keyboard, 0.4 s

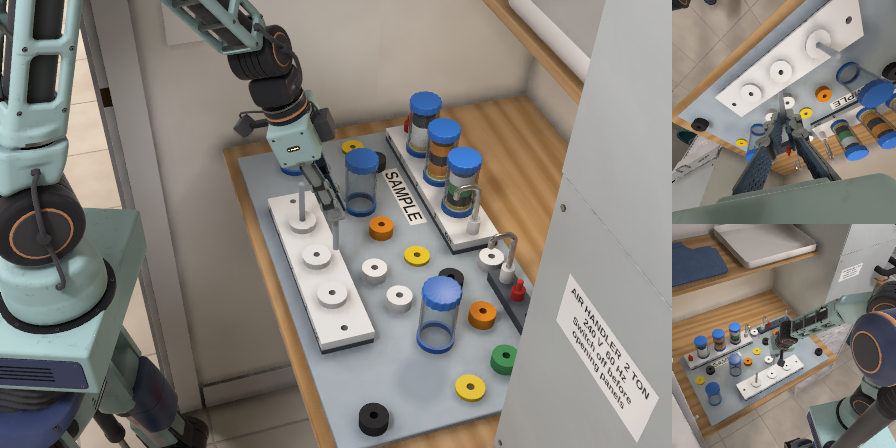R 3 818 919, 35 94 -2, 6 0 100, 9. Base. Camera 989, 0 68 73, 100 -1 0

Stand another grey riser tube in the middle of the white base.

> a26 f17 w11 x2
